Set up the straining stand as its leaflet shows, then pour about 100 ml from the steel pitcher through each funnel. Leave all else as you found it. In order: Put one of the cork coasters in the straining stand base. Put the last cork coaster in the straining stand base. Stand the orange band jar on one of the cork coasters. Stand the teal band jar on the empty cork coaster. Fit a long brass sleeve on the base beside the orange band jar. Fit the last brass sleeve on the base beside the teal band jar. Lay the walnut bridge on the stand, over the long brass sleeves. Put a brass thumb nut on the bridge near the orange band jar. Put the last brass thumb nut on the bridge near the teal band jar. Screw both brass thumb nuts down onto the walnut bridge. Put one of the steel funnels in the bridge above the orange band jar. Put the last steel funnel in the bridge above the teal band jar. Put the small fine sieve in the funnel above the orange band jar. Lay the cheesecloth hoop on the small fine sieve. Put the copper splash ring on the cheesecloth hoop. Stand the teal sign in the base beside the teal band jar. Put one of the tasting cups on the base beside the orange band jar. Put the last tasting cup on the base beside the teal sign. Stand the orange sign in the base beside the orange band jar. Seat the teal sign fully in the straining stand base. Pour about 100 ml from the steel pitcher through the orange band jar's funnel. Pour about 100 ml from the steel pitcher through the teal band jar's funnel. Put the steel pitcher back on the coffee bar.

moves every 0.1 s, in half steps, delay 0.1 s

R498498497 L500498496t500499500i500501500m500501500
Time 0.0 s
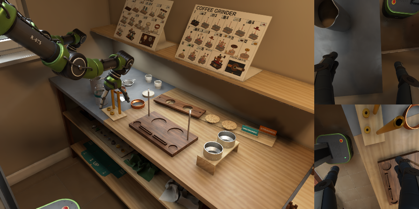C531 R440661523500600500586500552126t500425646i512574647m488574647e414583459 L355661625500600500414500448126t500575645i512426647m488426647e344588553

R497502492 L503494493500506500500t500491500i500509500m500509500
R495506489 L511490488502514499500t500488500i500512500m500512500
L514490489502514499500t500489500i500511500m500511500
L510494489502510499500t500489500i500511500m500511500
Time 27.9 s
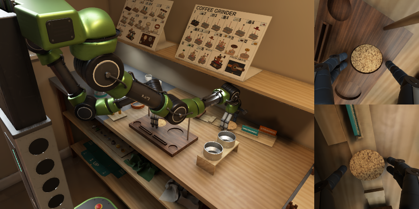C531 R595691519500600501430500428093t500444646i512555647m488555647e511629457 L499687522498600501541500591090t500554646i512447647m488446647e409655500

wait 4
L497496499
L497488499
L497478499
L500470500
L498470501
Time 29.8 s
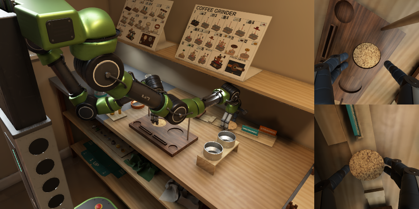C531 R595691519500600501430500428076t500453646i512546647m488546647e511629457 L499682522498600501541500591080t500548646i512452647m488451647e411655500

Rt500505500i500497500m500496500 Lt500499500i500502500
Lt500497500
Lt500501500
R496496498502500496500 L493496504
R495492496505500492500 L485494510500498500500
R480484484507500493500 L477478505510496501500
R458476465507498496500 L474456489527494501500
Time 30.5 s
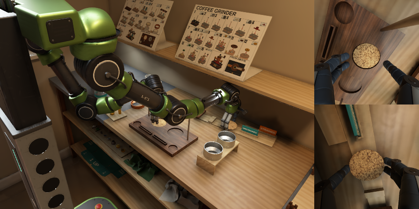C531 R594690518502600502430503428076t500453646i512546647m488546647e508632455 L498682523498600501540500592079t500548646i512452647m488452647e410655500

R429464449506490501500 L468426487537498502500
R404448440505480504500 L462402511534502504500
R384436453504472507500 L454392547523506506500
R369432475503466508500 L446398582
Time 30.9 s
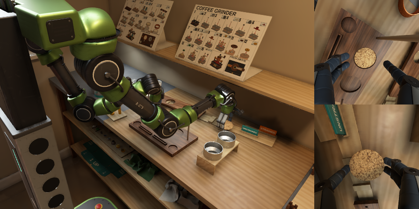C531 R582684510502600506435506424076t500453646i512546647m488546647e496645446 L492669523497598520540483590079t500548646i512452647m488452647e410655497

R357436500500464507500 L435414606500500504500
R351446516498466504500 L430428619494496502500
R345462522494470499500 L423442624489492502500
R341480519491474497500 L420454626487488499500
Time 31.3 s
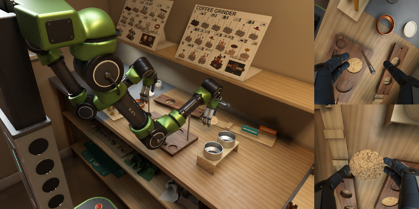C531 R558674509498600507452505413076t500453646i512546647m488546647e484652442 L481654541495598520540484590079t500548646i512452647m488452647e410655504

R344504506491474497500 L414468625486484497500
R354530485491472497500 L410482625487478494500
R378548462493470497500 L405498621487474494500
R409552444496468500500 L401514619487468494500
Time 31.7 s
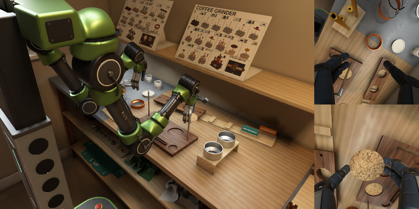C531 R532675509501600501467502406076t500453646i512546647m488546647e469658435 L466649563495599510530491595079t500548646i512452647m488452647e407655514

R437542443499470503500 L397528610487462494500
R456524457500478504500 L396540601488458493500
R470510476499486503500 L402544587491458494500
R482502490 L412540574497462495500
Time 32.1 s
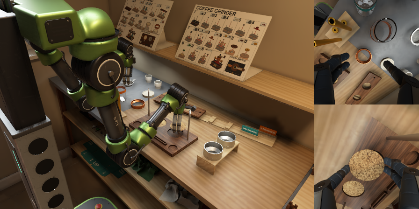C531 R521682500500600501482501402076t500453646i512546647m488546647e461660426 L449654582498600501508499600079t500548646i512452647m488452647e400655520

L430526557498472497500
L451512539499482498500
L472502523502490499500
L488498510
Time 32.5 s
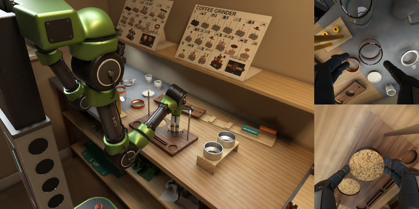C531 R520682500500600500484500401076t500453646i512546647m488546647e461660426 L438659591500600499492501600079t500548646i512452647m488452647e396656522

hold
hold
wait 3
R501500497
hold
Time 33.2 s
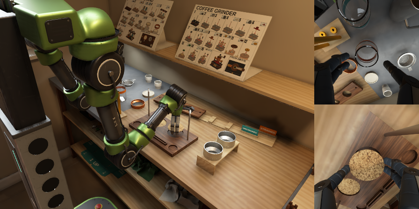C531 R520682500500600500484500401076t500453646i512546647m488546647e461660426 L436659593500600500490500600079t500548646i512452647m488452647e395656522

hold
hold
R499506498 L497508499
R498512497 L494518499
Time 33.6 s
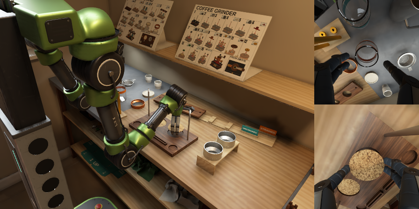C531 R520682500500600500484500401076t500453646i512546647m488546647e461660426 L436659593500600500490500600079t500548646i512452647m488452647e396656522

R496522498 L494530499500498500500
R495524496499500498500 L496538498
R496524498 L497538499
R498518497 L499532498
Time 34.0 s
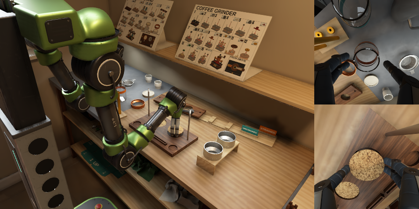C531 R520686499500600499484499401076t500453646i512546647m488546647e460661425 L436665593500600500490500599079t500548646i512452647m488452647e393657519

L499518498
R500502500
hold
hold
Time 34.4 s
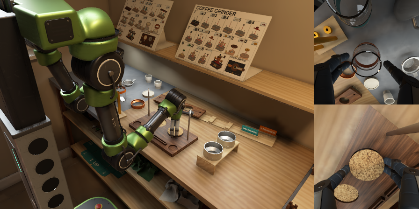C531 R520688500501600499484499401076t500453646i512546647m488546647e459661425 L436667593500600500490500599079t500548646i512452647m488452647e392658518

R499500498
Rt500503500m500497500
Rt500501500i500499500m500499500
Rt500499500i500501500m500501500
Rt500498500i500502500m500503500
Rt500497500i500504500m500504500
Rt500496500i500505500m500505500
Rt500493500i500506500m500507500
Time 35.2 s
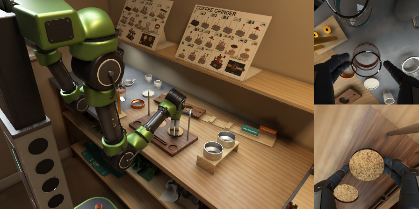C531 R520688499501600499484499401081t500451646i512548647m488548647e459661425 L436667593500600500490500599079t500548646i512452647m488452647e392658518

Rt500495500m500507500
Rm500506500
hold
hold
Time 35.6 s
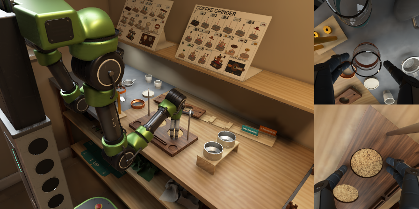C531 R520688499501600499484499401092t500445646i512553647m488555647e459661425 L436667593500600500490500599079t500548646i512452647m488452647e392658518

Rm500498500
R499498498i500501500
hold
R499496498
R499488498m500499500
R499478498
R500470500
R499470498
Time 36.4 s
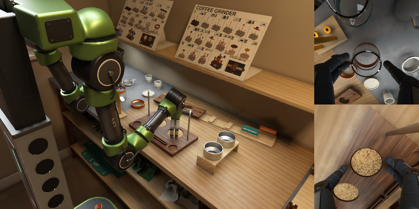C531 R520685499501600499484500401091t500445646i512553647m488554647e460661425 L436667593500600500490500599079t500548646i512452647m488452647e392658518

R499478498
hold
hold
hold
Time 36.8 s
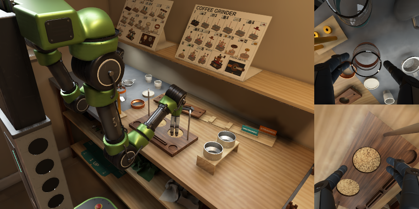C531 R520682499501600499484500401091t500445646i512553647m488554647e461660426 L436667593500600500490500599079t500548646i512452647m488452647e392658518

Rt500504500i500496500m500496500 Lt500496500i500504500m500504500
Rm500495500 Lt500488500i500511500m500511500
Rt500505500i500495500m500495500 Lt500488500i500512500m500512500
Rt500502500i500498500m500498500 Lt500488500i500512500m500512500
Rt500510500i500493500m500493500 Lt500499500m500507500
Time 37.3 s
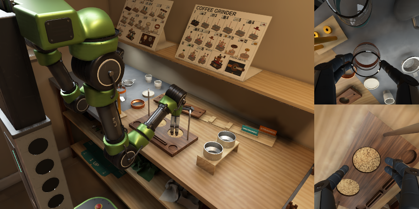C531 R520682499501600499484499401082t500450646i512549647m488549647e461660426 L436667593500600500490500599059t500538646i512462647m488463647e392658518

Rt500504500i500497500m500497500 Lt500492498i500505499m500504499
Rt500513499i500490500m500490500 Lt500483496i500511498m500510498
Rt500496500i500502500m500502500 Lt500476494i500515497m500515497
Li500517497m500516497
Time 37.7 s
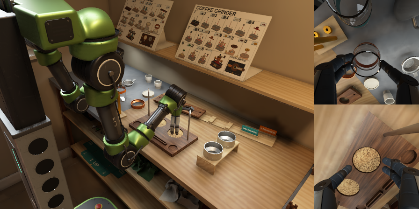C531 R520682499501600499484499401067t500459645i512542647m488542647e461660426 L436667593500600500490500599057t500537645i512463647m488463647e392658518

Lt500477494i500519496m500518496
Lt500477495
hold
R497498499
R489496502500496500500 L499488498
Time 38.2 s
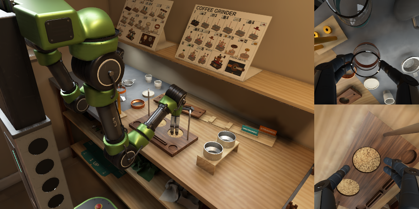C531 R520682499501600499484499401079t500451646i512547647m488547647e461660426 L436667593500600500490500599056t500536645i512463647m488463647e392658518

R477490508500488500500 L501474494500502500500
R454482518500478500500 L516456480500512500500
R432474527500466500500 L534444461500524500500
R406460535500454500500 L557436437500540500500
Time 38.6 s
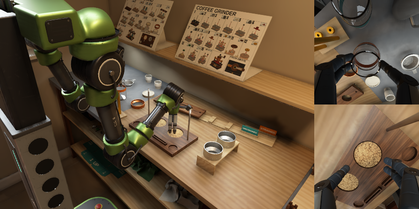C531 R513680502501600499495499400079t500451646i512547647m488547647e460661426 L438662590500600500496500600056t500536645i512463647m488463647e394657519

R387450540502444499500 L570432421500550500500
R374440541504438500500 L571438418500550500500
R368440543504434500500 L563448428500542500500
R366444546503432501500 L546460446500530500500
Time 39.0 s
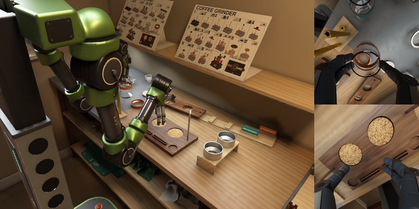C531 R493671509502600501530500405079t500451646i512547647m488547647e459660429 L450651577500600500524500597056t500536645i512463647m488463647e400656519

R370452549501432502500 L531472463499520498500
R384464549498438504500 L516484480497512499500
R402472544498448504500 L506492491
R428480532498462504500
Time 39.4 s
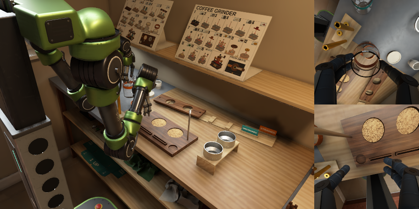C531 R472664518501600501563500422079t500451646i512547647m488547647e459659438 L455648573500600500533500594056t500536645i512463647m488463647e403655519

R451486520499476503500
R475492509499488503500
R489496502
hold
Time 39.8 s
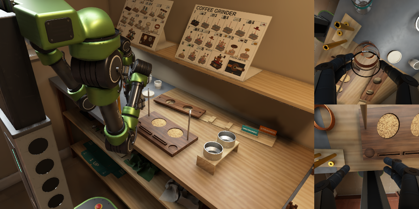C531 R466662521500600500571500430079t500451646i512547647m488547647e459658441 L455648573500600499533501594056t500536645i512463647m488463647e403655519

hold
R499498498 L499496498
R499490498e501490502 L499488498e500490500
R499474498e500474500 L499472498e500474500
R499454498e501456502 L498452497e503456501
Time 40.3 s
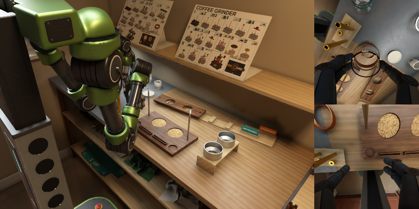C531 R466661521499600500571500430079t500451646i512547647m488547647e459656442 L455647573500600499533501594056t500536645i512463647m488463647e403653519

R500440496e502448506 L500438496e505446504
R500434496e503446508 L500432496e509444506
R501440497e502446506 L501436497e508446505
R499446498e502448503 L499442498e504446502
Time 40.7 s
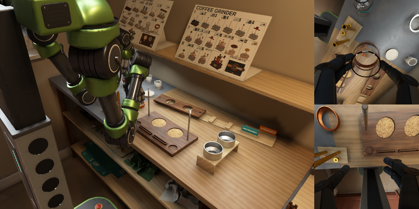C531 R466650521500600500571500430079t500451646i512547647m488547647e459647443 L455636573500600499533501594056t500536645i512463647m488463647e404644520

R499450498e500448500 L499448498e500448500
R499458498e498450494 L499456498e494452494
R499472498e498462494 L499472498e491464494
hold
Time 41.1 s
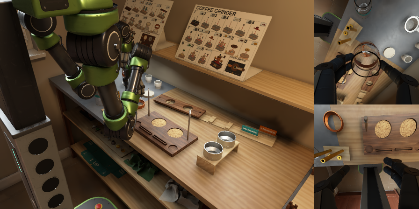C531 R466643521500600500571500430079t500451646i512547647m488547647e459639442 L455628573500600499533501594056t500536645i512463647m488463647e403636519

hold
hold
hold
hold
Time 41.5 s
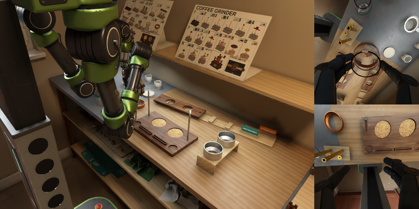C531 R466642521499600500571500430079t500451646i512547647m488547647e459638442 L455628573500600499533501594056t500536645i512463647m488463647e403635519

hold
B500505500
B500515500
B500527500
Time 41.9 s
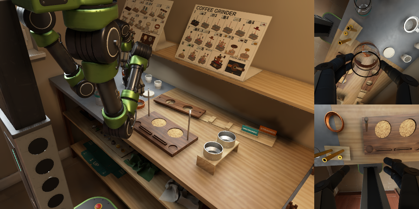C531 R465642521499600500571501430079t500451646i512547647m488547647e459638442 L454628573500600500533500594056t500536645i512463647m488463647e402635519

B499538501
R490500507 B499548501
B499556501
B500561501
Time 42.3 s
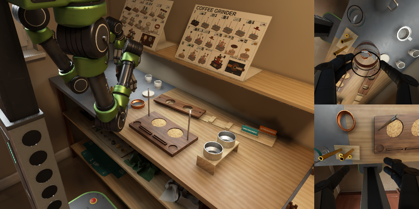C531 R450642536499600500571501430079t500451646i512547647m488547647e444638457 L439628588500600499533501595056t500536645i512463647m488463647e387635534

B499563501
B499562501
B499558501
B500552501
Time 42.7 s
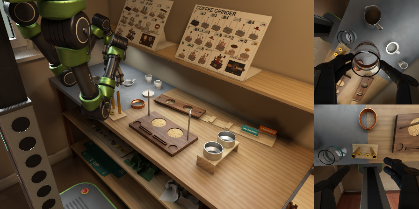C531 R432642556500600500572500430079t500451646i512547647m488547647e426638476 L420628608500600499532501595056t500536645i512463647m488463647e369635553

B499544501
B499535500
B500523500
B500511500
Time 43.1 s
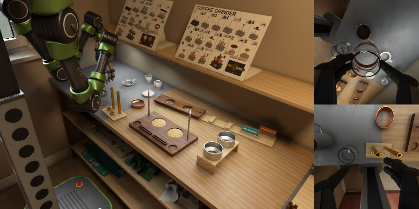C531 R420642567500600500572500430079t500451646i512547647m488547647e415638487 L409628619500600499532501595056t500536645i512463647m488463647e358635564

hold
hold
hold
hold
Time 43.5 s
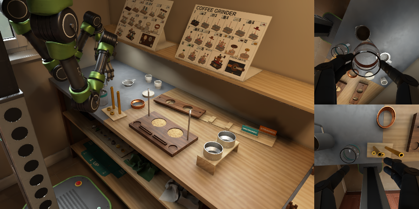C531 R421642566499600500572501430079t500451646i512547647m488547647e414638487 L410628618500600499532501595056t500536645i512463647m488463647e358635565

hold
hold
hold
hold
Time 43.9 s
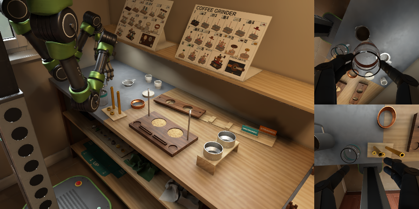C531 R420642567500600500572500430079t500451646i512547647m488547647e414638488 L409628619500600499532501595056t500536645i512463647m488463647e358635565

hold
R493506504
R483516514
R462534527499498498500
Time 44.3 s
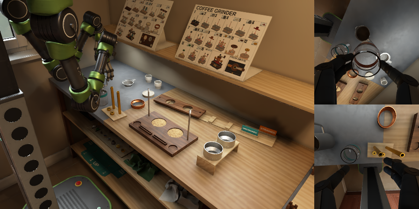C531 R419644568499600500572500430079t500451646i512547647m488547647e414638488 L409628619500600499532501595056t500536645i512463647m488463647e358635565

R450550537 Lt500478495
R446564545
R452568548502500499500
R465554542503502501500
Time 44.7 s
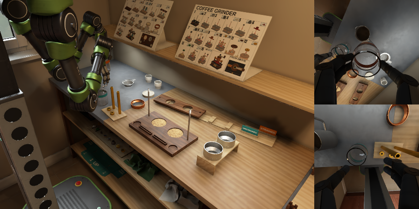C531 R411654575500600499572499431079t500451646i512547647m488547647e411638488 L409628619500600499532501595056t500536645i512463647m488463647e358635565

R477536531
R488518518
hold
hold
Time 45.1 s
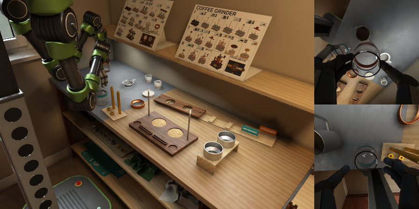C531 R408658580500600500572500430079t500451646i512547647m488547647e411638489 L409628619500600499532501595056t500536645i512463647m488463647e358635565

hold
R500498496
hold
R500498496
R500498496
hold
R500498496
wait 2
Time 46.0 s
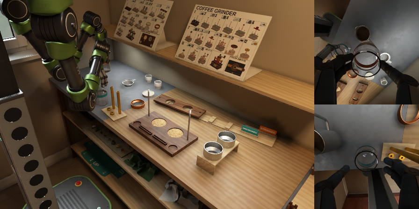C531 R408658579500600500572500430079t500451646i512547647m488547647e410638489 L409628619500600499532501595056t500536645i512463647m488463647e358635565

R499508498
R500518500
R498532501
R500538500
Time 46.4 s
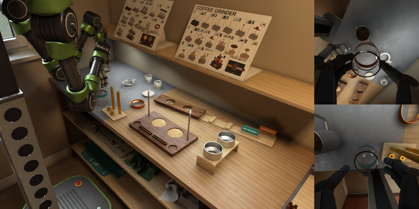C531 R408660580500600500572500430079t500451646i512547647m488547647e410638488 L409628619500600499532501595056t500536645i512463647m488463647e358635565

R499538498
R499532498
R498520497
hold
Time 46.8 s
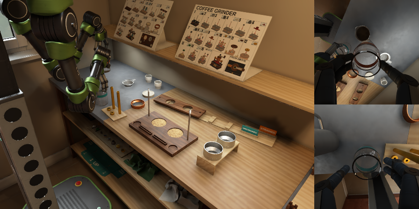C531 R408667580500600500572500430079t500451646i512547647m488547647e410639486 L409628619500600499532501595056t500536645i512463647m488463647e358635565

hold
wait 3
R500498500
hold
hold
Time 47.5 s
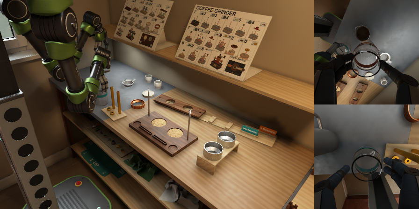C531 R408667580500600500572500430079t500451646i512547647m488547647e410639486 L409628619500600499532501595056t500536645i512463647m488463647e358635565

hold
Rt500504500i500496500m500496500
Rt500511500i500488500m500488500
Rt500512500m500488500
Rt500512500i500488500m500488500
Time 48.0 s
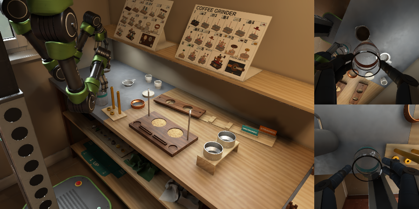C531 R408667580500600500572500430062t500460646i512539647m488538647e410639486 L409628619500600499532501595056t500536645i512463647m488463647e358635565

Rt500504500i500497500m500498500
Rt500507498i500494499m500495499
Rt500516496i500488498m500488498
Rt500522494i500483496m500483496
R499496498t500521495m500483497
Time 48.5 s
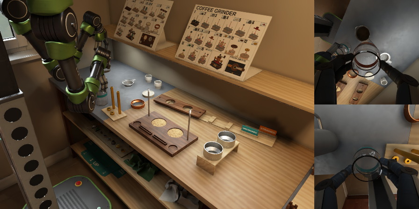C531 R408668580500600500572500430057t500463645i512537647m488537646e410639486 L409628619500600499532501595056t500536645i512463647m488463647e358635565

R499486498t500522495i500480496m500481496
R498472494500502500500 L500498496t500479496i500520495m500519496
R499456477498504504500 L504500488500502500500
R501446450497508509500 L511504476500506500500
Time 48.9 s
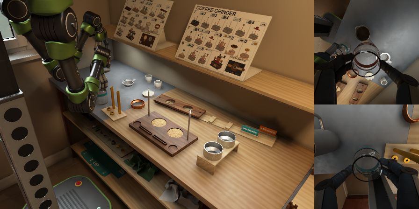C531 R408664579499600500571500430057t500463645i512537647m488537646e410638486 L409629619500600499532501595056t500537645i512464646m488464646e357635565

R506450410495514518500 L512512452501512502500
R516460378495522525500 L510520427499516503500
R531472356493530526500 L498530397498522504500
R546474351492536524500 L486536376496526505500
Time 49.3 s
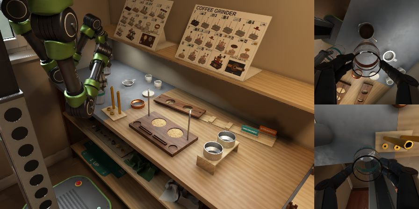C531 R409657565489599498564506423057t500463645i512537647m488537646e410640478 L411631611499600499539501592056t500537645i512464646m488464646e356636561

R566472359493542519500 L481540360493526504500
R583468370494548516500 L483538356491526504500
R601466387494550509500 L494536354488524503500
R615464402493550504500 L504532352487524501500
